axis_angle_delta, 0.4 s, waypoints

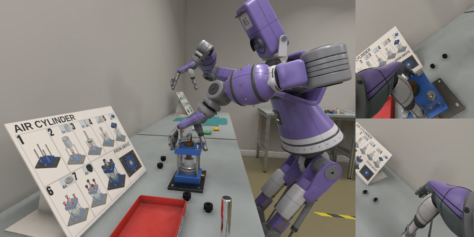R 496 -81 338, 0 0 -100, 100 0 0, 96, tips 15 -12 123, 21 106 124, 4 106 125, -13 107 122. L 482 285 129, 0 0 -100, -99 17 0, 96, tips 15 13 123, 23 -106 124, 6 -106 125, -10 -40 66. Base. Camera 505 1025 350, 2 -99 -16, -100 -2 0

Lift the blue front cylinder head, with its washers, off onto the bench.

left position: 0.0 0.0 0.0; gripper: 8.5; thumb: 0.0 -1.0 0.1; index: 0.0 1.2 0.1; middle: 0.0 1.0 0.0; ring: 0.0 0.1 -0.1
base: 0.0 0.0 0.0
